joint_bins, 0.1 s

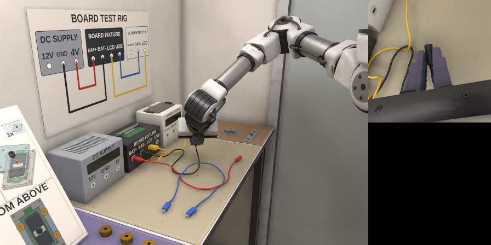R joints 39 105 -112 125 -121 97 138, 711 -3 65, 46 -54 -70, -77 -64 0, 10. Torso joints 642. Base. Camera 174 731 430, 59 -74 -32, -78 -62 0

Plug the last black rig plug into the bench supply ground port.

123 128 128 131 123 125 123 0 128 128 128 128
